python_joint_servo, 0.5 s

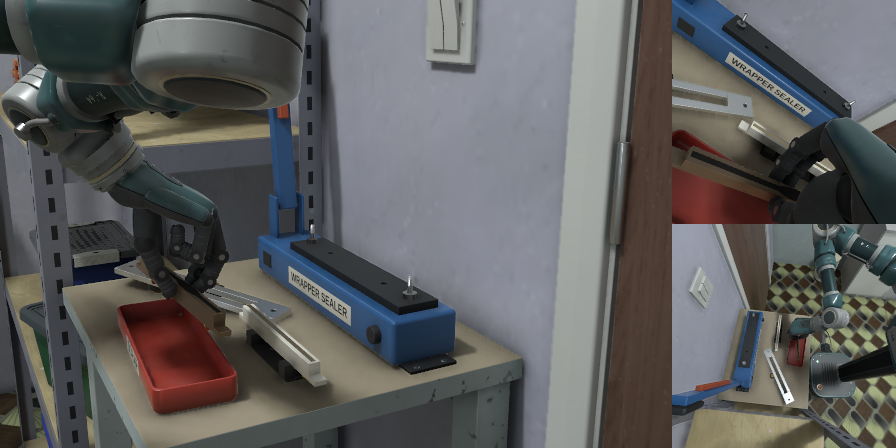R joints 88 44 -110 140 -143 90 -68, 402 -83 83, 0 1 -100, 98 -17 0, 8, tips 12 36 123, 23 58 124, 6 61 126, -10 43 56, -22 42 51. Torso joints 719. Base. Camera 117 -815 350, 53 81 -26, 84 -55 -1
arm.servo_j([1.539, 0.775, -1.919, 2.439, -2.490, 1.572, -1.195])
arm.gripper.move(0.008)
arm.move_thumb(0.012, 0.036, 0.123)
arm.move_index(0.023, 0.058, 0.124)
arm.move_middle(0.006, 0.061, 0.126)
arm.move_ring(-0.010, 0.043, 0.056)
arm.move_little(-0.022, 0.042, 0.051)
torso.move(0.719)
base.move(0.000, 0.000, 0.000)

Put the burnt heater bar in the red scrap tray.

arm.servo_j([1.516, 0.752, -1.973, 2.459, -2.537, 1.591, -1.130])
arm.gripper.move(0.000)
arm.move_thumb(0.014, 0.051, 0.118)
arm.move_index(0.023, 0.053, 0.123)
arm.move_middle(0.006, 0.049, 0.121)
torso.move(0.714)
